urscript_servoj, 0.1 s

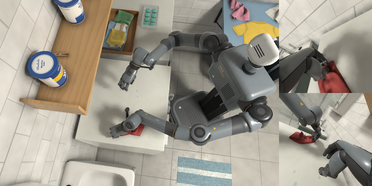R joints 23 48 -11 116 55 -71 5, 608 -222 995, 16 9 -98, 84 52 19, 40, tips 17 19 123, 26 75 124, 6 75 124, -15 75 121. L joints 78 16 -86 48 57 -51 63, 763 -3 868, -2 0 -100, -100 0 2, 0, tips 18 -43 119, 25 -58 123, 6 -60 123, -14 -59 121. Torso joints 637. Base. Camera 692 213 2095, -11 -31 -94, -94 34 0
servoj([0.3969, 0.8326, -0.1899, 2.0233, 0.9597, -1.2325, 0.0862]) # right
rq_move(150) # right
set_thumb([0.017, 0.019, 0.123]) # right
set_index([0.026, 0.075, 0.124]) # right
set_middle([0.006, 0.075, 0.124]) # right
set_ring([-0.015, 0.075, 0.121]) # right
servoj([1.3696, 0.2856, -1.5031, 0.8397, 0.9989, -0.8960, 1.1043]) # left
rq_move(255) # left
set_thumb([0.018, -0.043, 0.119]) # left
set_index([0.025, -0.058, 0.123]) # left
set_middle([0.006, -0.060, 0.123]) # left
set_ring([-0.014, -0.059, 0.121]) # left
set_torso([0.637])
set_base([0.000, 0.000, 0.0000])

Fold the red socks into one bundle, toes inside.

servoj([0.3985, 0.8320, -0.1911, 2.0214, 0.9595, -1.2327, 0.0860]) # right
set_thumb([0.017, 0.018, 0.124]) # right
servoj([1.3515, 0.3304, -1.5178, 0.9260, 0.9195, -0.8843, 1.1902]) # left
set_thumb([0.020, -0.060, 0.111]) # left
set_index([0.024, -0.044, 0.118]) # left
set_middle([0.006, -0.053, 0.122]) # left
set_ring([-0.014, -0.056, 0.121]) # left
set_base([0.000, 0.000, -0.0002])
